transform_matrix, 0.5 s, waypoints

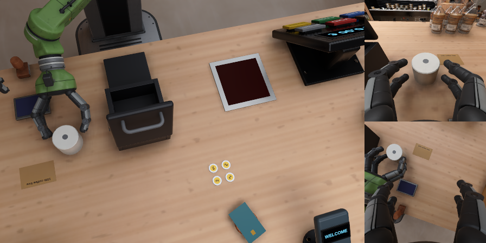R 623 -368 174, 30 11 -95, 37 -93 1, 126, tips 18 -74 147, 18 74 147, -18 74 147, -18 -74 147. L 685 -206 47, 91 -4 -42, -5 -100 0, 74, tips 18 45 147, 18 -44 147, -18 -44 147, -18 44 147. Camera 986 -45 827, -30 16 -94, 26 96 8
right matrix: 0.880 0.371 0.296 0.623 0.355 -0.929 0.108 -0.368 0.315 0.010 -0.949 0.174; gripper: 0.126; thumb: 0.018 -0.074 0.147; index: 0.018 0.074 0.147; middle: -0.018 0.074 0.147; ring: -0.018 -0.074 0.147
left matrix: 0.421 -0.048 0.906 0.685 -0.021 -0.999 -0.043 -0.206 0.907 -0.001 -0.422 0.047; gripper: 0.074; thumb: 0.018 0.045 0.147; index: 0.018 -0.044 0.147; middle: -0.018 -0.044 0.147; ring: -0.018 0.044 0.147

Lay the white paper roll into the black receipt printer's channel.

left matrix: 0.422 -0.052 0.905 0.703 -0.021 -0.999 -0.047 -0.208 0.906 0.001 -0.423 0.036; gripper: 0.082; thumb: 0.018 0.049 0.147; index: 0.018 -0.049 0.147; middle: -0.018 -0.049 0.147; ring: -0.018 0.049 0.147
